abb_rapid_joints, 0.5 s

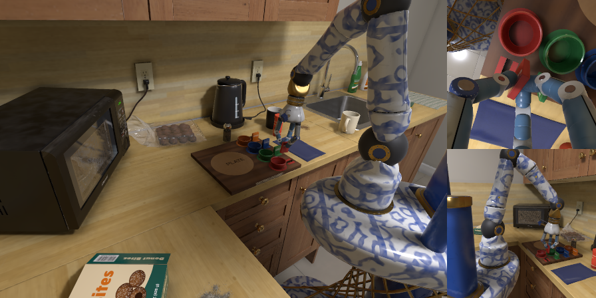R joints 24 11 -28 129 18 47 -14, 286 -224 92, 6 14 -99, 63 -77 -7, 4, tips 0 -14 146, 5 6 144, -6 6 144. Torso joints 583. Base. Camera 364 668 543, 15 -86 -49, -98 -20 4
MoveAbsJ [24.5,11.1,-28.4,128.9,17.7,47.0,-14.3], vmax, fine, tool0;
g_MoveTo 4.0;
Set_thumb [0.0,-13.7,145.7];
Set_index [5.3,6.0,143.5];
Set_middle [-6.0,5.9,143.5];
Set_torso [583.3];
Set_base [0.0,0.0,0.0];

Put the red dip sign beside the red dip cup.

MoveAbsJ [29.5,14.1,-27.7,132.7,21.4,42.6,-29.0], vmax, fine, tool0;
g_MoveTo 0.0;
Set_thumb [0.0,1.3,137.1];
Set_index [-9.0,-5.1,132.3];
Set_middle [8.1,-4.5,132.7];
Set_base [-0.1,0.1,0.0];
